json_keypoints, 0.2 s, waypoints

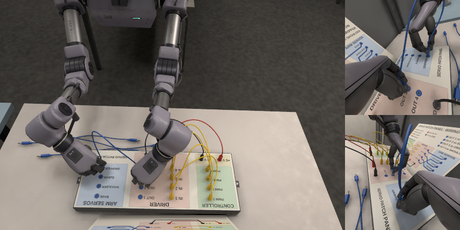R 661 -22 81, -21 26 -94, 69 72 5, 4, tips 15 35 124, 21 55 126, 5 53 125, -11 49 122, -29 50 110. L 695 123 81, -17 -12 -98, -71 70 4, 4, tips 15 -37 124, 21 -57 125, 5 -55 125, -11 -51 122, -29 -52 109. Base. Camera 1024 201 839, -61 2 -79, -1 100 4
{"right": {"points": [685.8, -53.3, 194.4, 652.1, -30.5, 80.9, 669.0, -12.9, 82.0], "thumb": [14.5, 34.8, 124.3], "index": [21.1, 55.0, 125.6], "middle": [5.0, 53.4, 124.8], "ring": [-10.9, 49.1, 121.8], "little": [-28.7, 49.9, 109.6]}, "left": {"points": [715.5, 137.8, 198.0, 686.3, 131.9, 81.1, 703.5, 115.0, 80.2], "thumb": [14.9, -37.0, 123.8], "index": [21.3, -57.0, 125.3], "middle": [5.0, -55.2, 124.7], "ring": [-11.1, -50.5, 121.9], "little": [-29.2, -52.4, 109.4]}, "base": [0.0, 0.0, 0.000]}

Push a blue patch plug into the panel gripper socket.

{"right": {"points": [685.1, -53.8, 191.8, 652.5, -29.4, 78.5, 666.4, -15.0, 79.4], "thumb": [19.9, 58.8, 115.2], "index": [19.2, 34.5, 115.8], "middle": [5.0, 51.0, 123.7], "ring": [-11.3, 49.0, 121.9], "little": [-28.3, 49.9, 109.6]}, "left": {"points": [715.0, 137.9, 197.5, 687.2, 130.6, 80.6, 701.4, 116.6, 79.8], "thumb": [19.7, -60.5, 114.3], "index": [19.3, -37.1, 115.9], "middle": [5.0, -52.4, 123.4], "ring": [-11.1, -50.5, 122.0], "little": [-29.3, -52.9, 109.4]}}
